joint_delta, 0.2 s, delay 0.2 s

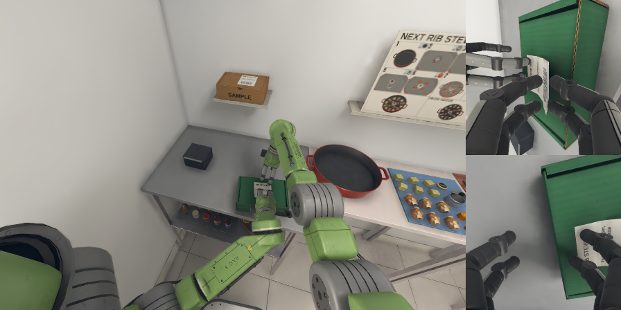R joints -12 41 36 14 41 -111 -124, 653 -50 85, -1 8 -100, -99 12 2, 78, tips 18 -41 147, 18 53 147, -18 40 147, -18 -40 147. L joints -46 -33 66 70 -16 -80 74, 508 -39 106, 79 2 -62, -62 -1 -79, 8, tips 18 15 146, 18 -9 146, -18 -10 146, -18 14 146. Torso joints 784. Base. Camera 109 15 752, 68 12 -72, 18 -98 0

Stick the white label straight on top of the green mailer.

R502470503525486531479470t500500500i500468500m500500500r500500500 L493493504505503489507516t500505500i500489500m500490500r500506500 T499 B500500500
